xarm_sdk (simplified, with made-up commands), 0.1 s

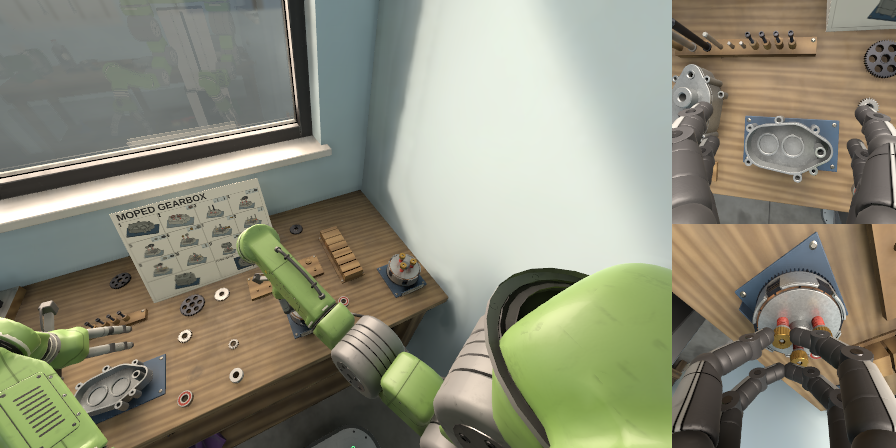R 458 -90 104, -16 -27 -95, 86 -52 0, 12, tips 19 -15 146, 18 12 145, -18 6 143, -18 -6 143. L 512 394 164, 40 14 -91, 3 -99 -15, 126, tips 18 74 147, 18 -74 147, -18 -74 147, -18 74 147. Base. Camera 108 -30 771, 63 -29 -72, -41 -91 0
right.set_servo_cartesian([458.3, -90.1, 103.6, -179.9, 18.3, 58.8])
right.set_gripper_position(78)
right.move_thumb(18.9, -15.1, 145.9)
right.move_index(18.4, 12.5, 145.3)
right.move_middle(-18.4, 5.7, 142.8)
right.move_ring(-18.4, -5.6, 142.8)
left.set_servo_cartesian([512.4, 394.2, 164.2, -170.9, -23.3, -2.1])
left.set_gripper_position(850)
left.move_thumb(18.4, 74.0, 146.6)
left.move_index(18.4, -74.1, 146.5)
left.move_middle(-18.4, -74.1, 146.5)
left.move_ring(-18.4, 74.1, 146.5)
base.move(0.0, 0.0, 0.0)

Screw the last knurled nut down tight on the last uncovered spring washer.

right.set_servo_cartesian([456.4, -91.0, 103.8, -179.9, 18.4, 54.8])
right.set_gripper_position(0)
right.move_thumb(18.8, -0.4, 139.9)
right.move_index(18.4, -6.1, 136.7)
right.move_middle(-18.4, -5.2, 137.7)
right.move_ring(-18.4, 5.5, 137.7)
left.set_servo_cartesian([511.8, 393.9, 164.8, -170.8, -23.3, -2.1])
base.move(-0.3, -0.1, 0.0)
